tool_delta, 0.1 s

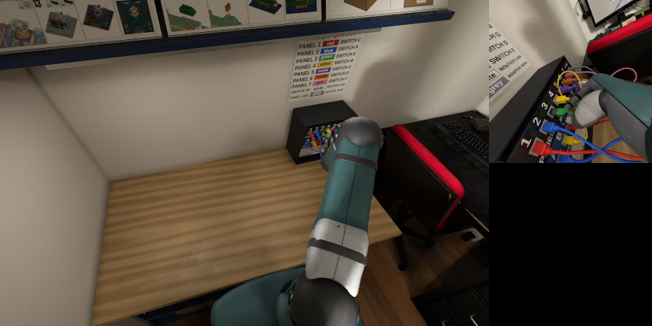R 376 716 790, -29 32 90, 95 16 25, 3, tips 13 31 125, 16 54 126, 7 45 63. Base. Head -15 49. Camera 1725, 0 75 66, 100 0 0

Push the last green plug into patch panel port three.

R501499505500500500497t503519494i502486494m500500500 B500500500
